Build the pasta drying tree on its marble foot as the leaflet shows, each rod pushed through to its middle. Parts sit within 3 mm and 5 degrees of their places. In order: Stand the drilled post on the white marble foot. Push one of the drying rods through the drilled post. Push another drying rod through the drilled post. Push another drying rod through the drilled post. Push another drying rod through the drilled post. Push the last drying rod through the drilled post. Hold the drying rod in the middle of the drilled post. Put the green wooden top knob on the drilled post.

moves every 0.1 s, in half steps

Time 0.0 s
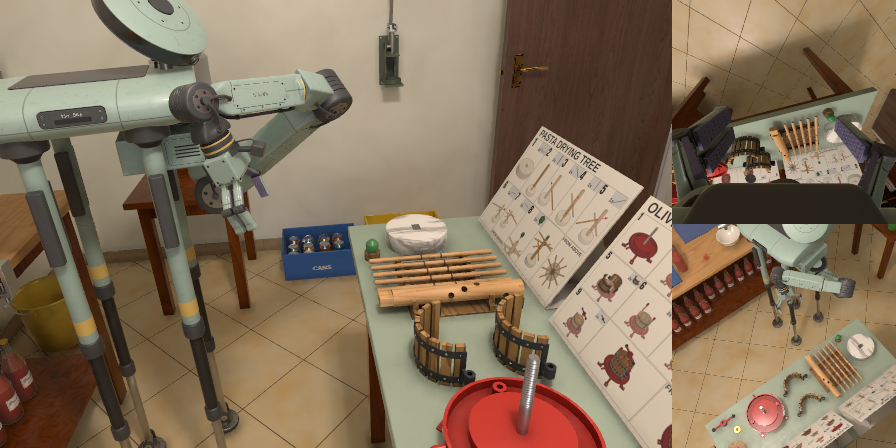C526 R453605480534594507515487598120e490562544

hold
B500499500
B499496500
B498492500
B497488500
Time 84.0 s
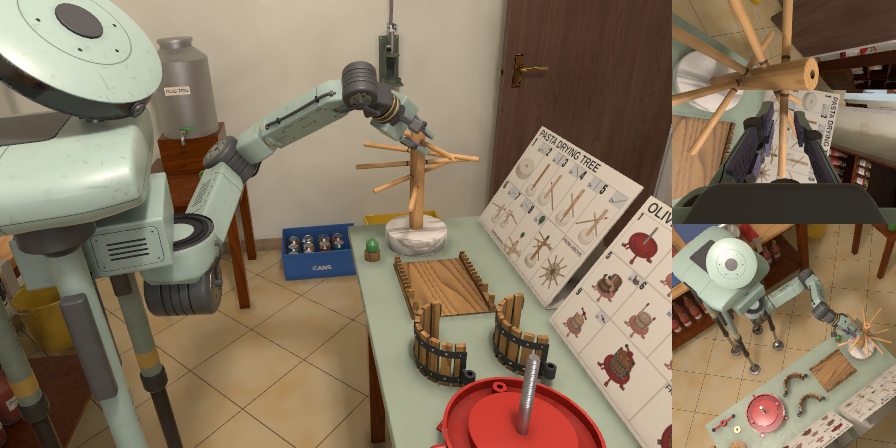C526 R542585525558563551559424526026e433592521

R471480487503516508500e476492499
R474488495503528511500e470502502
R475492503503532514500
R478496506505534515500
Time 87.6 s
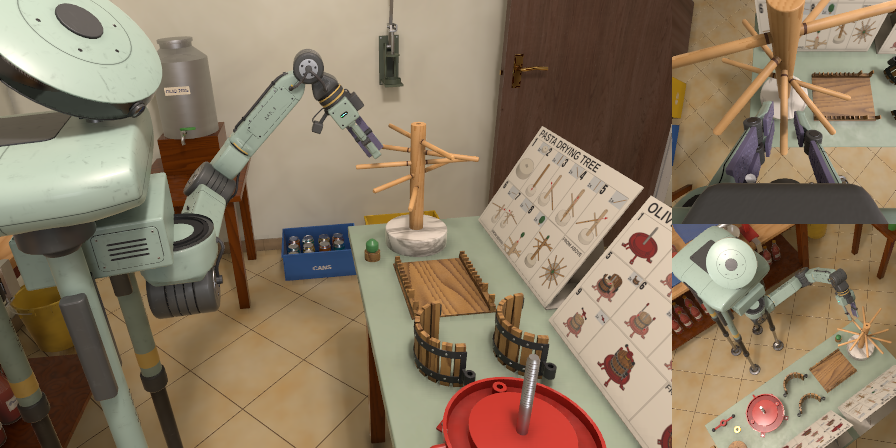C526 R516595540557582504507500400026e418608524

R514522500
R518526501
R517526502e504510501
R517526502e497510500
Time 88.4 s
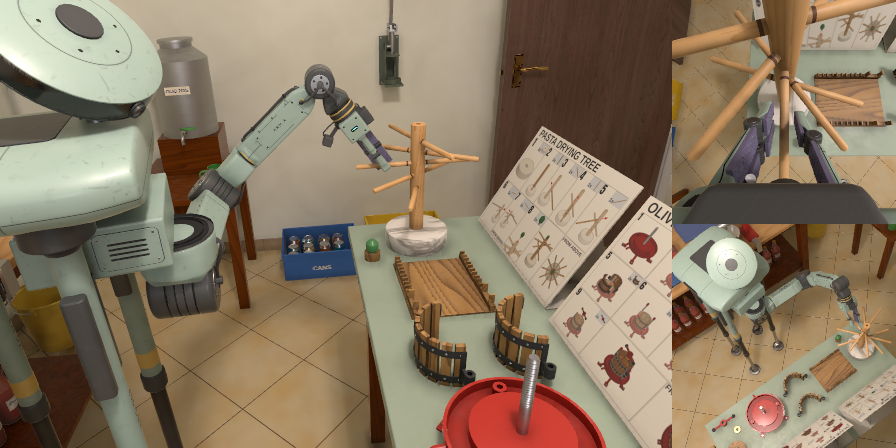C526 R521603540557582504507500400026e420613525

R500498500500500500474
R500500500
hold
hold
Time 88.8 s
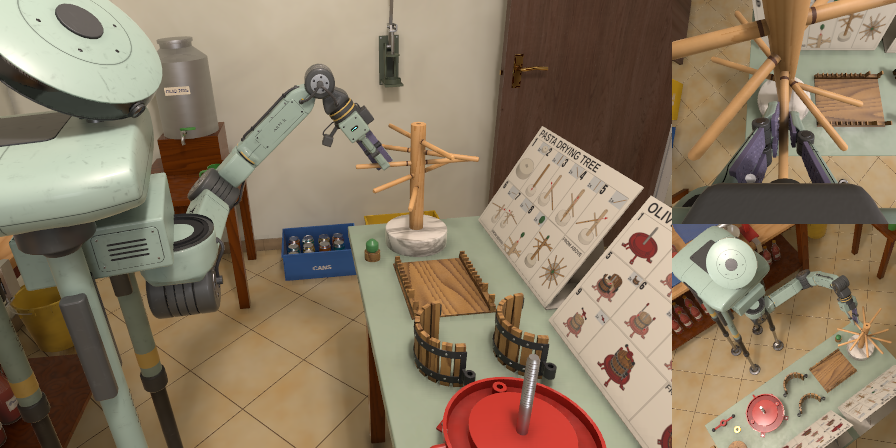C526 R521603540557582504507500400012e420612525

hold
hold
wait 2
R500498500500498500500
R499496499
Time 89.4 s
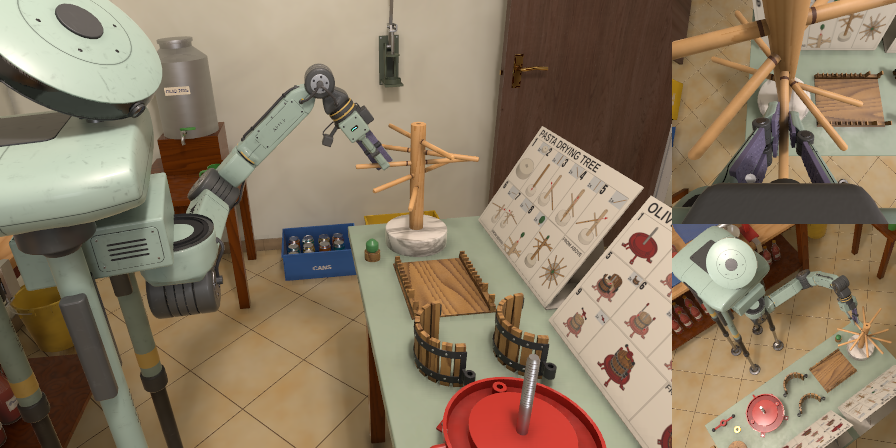C526 R521603540557582504507500400011e420612525

R501496499500498503500
R504498498500498503500
hold
hold
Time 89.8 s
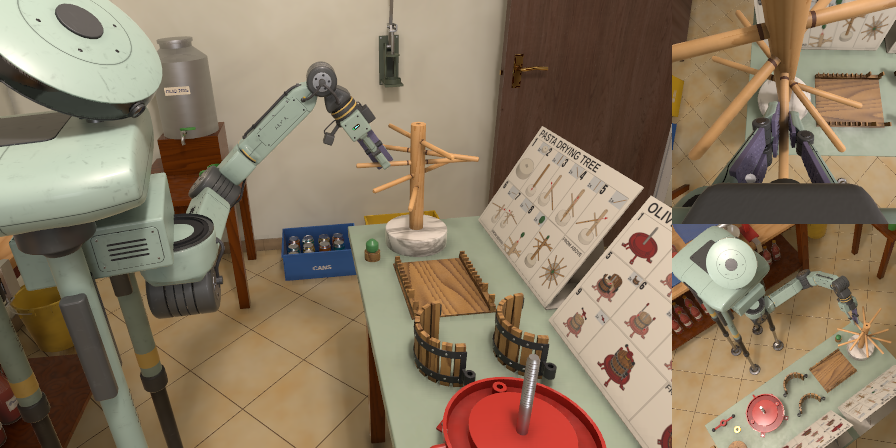C526 R521602540556583505509500400011e420611525

hold
hold
R500500500500500500515
hold
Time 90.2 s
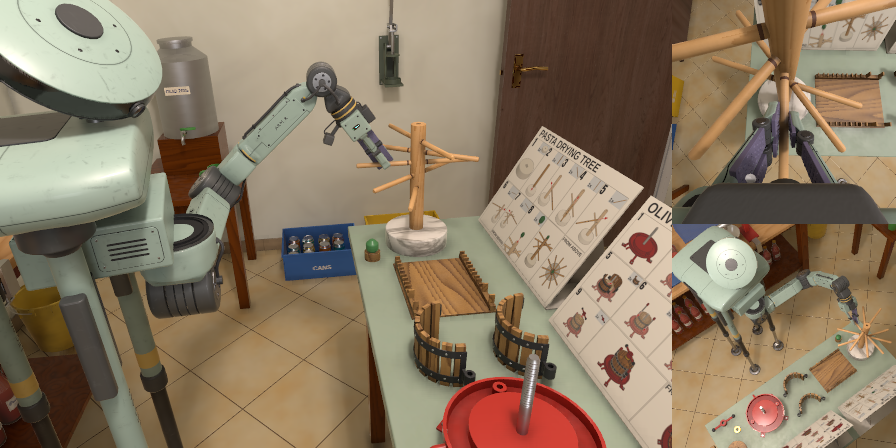C526 R521602540556583505509500400012e420611525

hold
hold
hold
hold
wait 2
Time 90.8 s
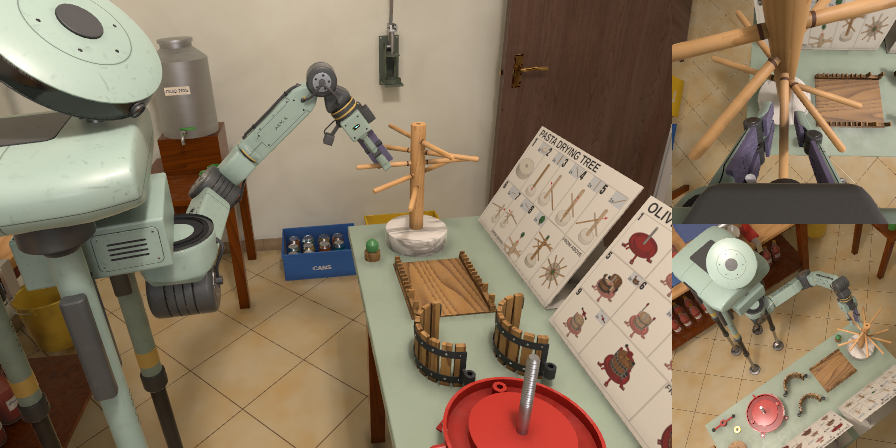C526 R521602540556583505509500400026e420611525

R489484500
R477466498500500500520
R469456495500498500500
R466456487500496500500
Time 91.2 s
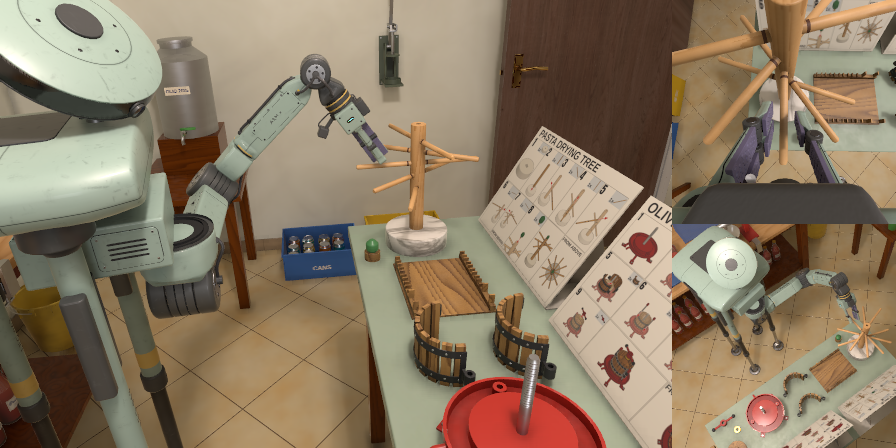C526 R518598540556583505509500400027e419608524

R455466463503486497500e459482494
R446480438504474496500e429478488
R443508424506468494500e410482481
R447536422506466494500e415496479
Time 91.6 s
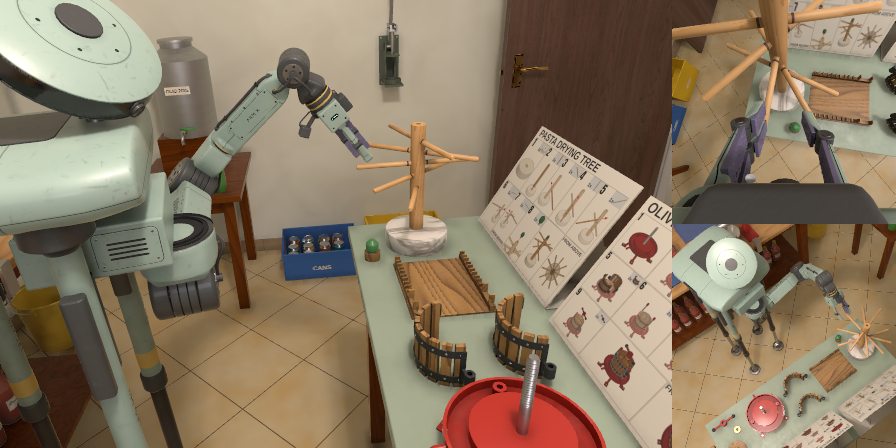C526 R507593528556581517525503403046e406604522

R457564432503464494500
R465586441500464494500
R478602457500464494500
R489606471500466494500e476536494
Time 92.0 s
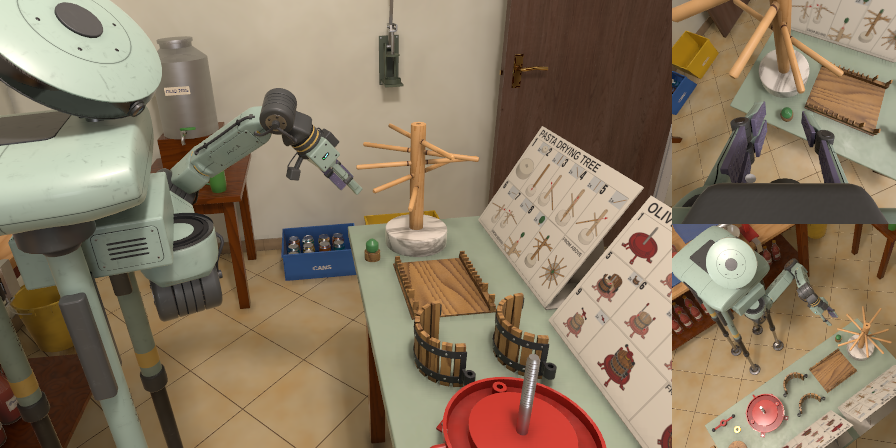C526 R499609516553578534550503414046e394610519

R504606479501466493500e487530499
R514602488501468493500e507526504
R523592499500474494500e519528509
R526576508498482496500
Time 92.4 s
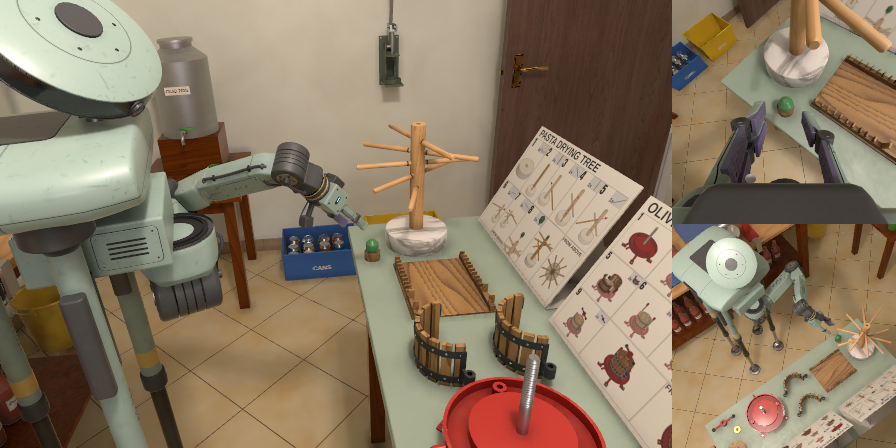C526 R502630514548575546568501427046e395616519

R523552514500490497500
R519532515
R510516510
hold
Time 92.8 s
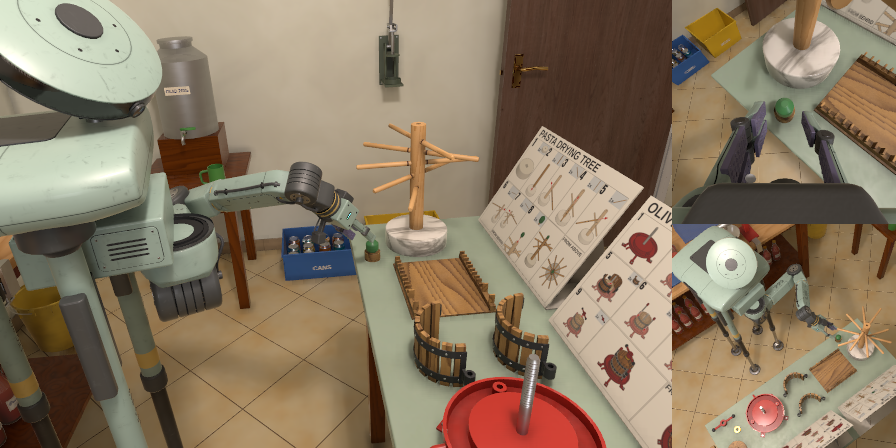C526 R506639516547574548572500430046e398621520

hold
R500500500
hold
R504506504
R512518511
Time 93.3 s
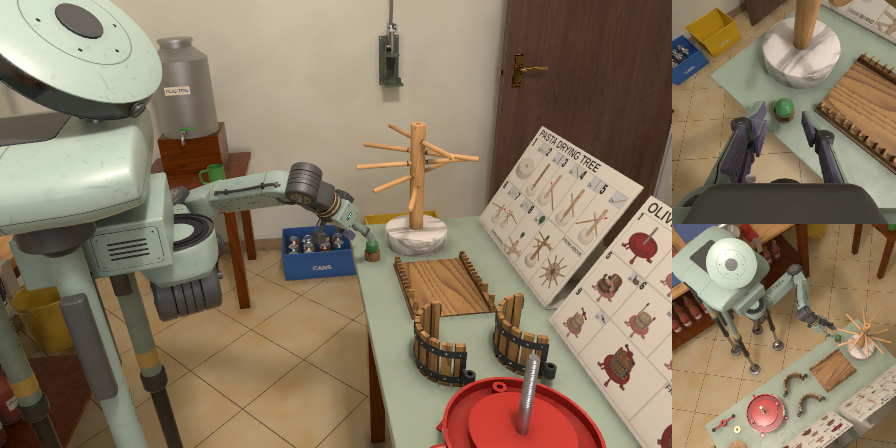C526 R506639516547574548572500430046e398621520

R517526517499502501500e504508501
R520532519
R519530521
R517530519
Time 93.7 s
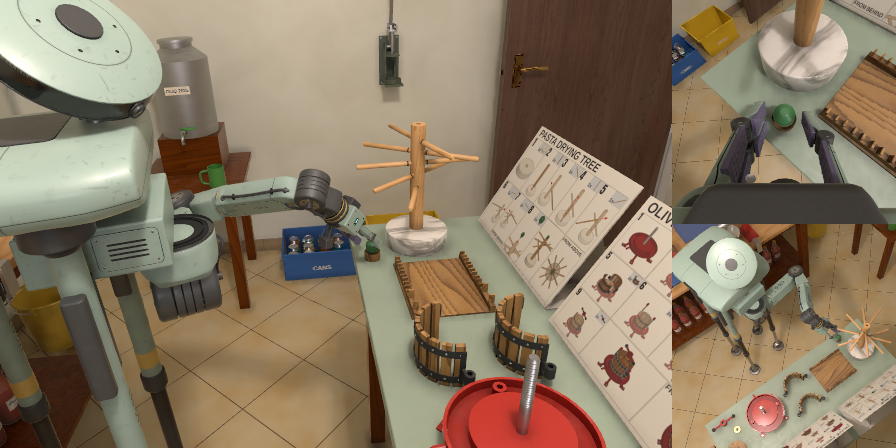C526 R510645520547575547571500430046e399624521

R513520512
R506510506
R501502501
hold
